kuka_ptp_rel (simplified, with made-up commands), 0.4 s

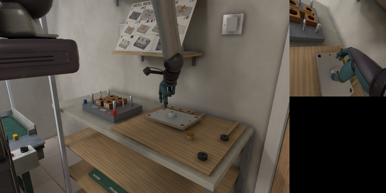R joints 18 68 14 92 -104 -24 38, 563 48 97, 2 1 -100, 55 83 2, 56, tips 15 11 124, 24 82 125, 6 82 125, -10 40 66, -21 39 60. Torso joints 874. Base. Camera -9 -557 380, 58 76 -29, 80 -60 -1

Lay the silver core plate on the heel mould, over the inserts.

PTP_REL {A1 -1.67, A2 4.79, A3 -3.81, A4 -9.23, A5 -6.71, A6 -7.02, A7 3.72}
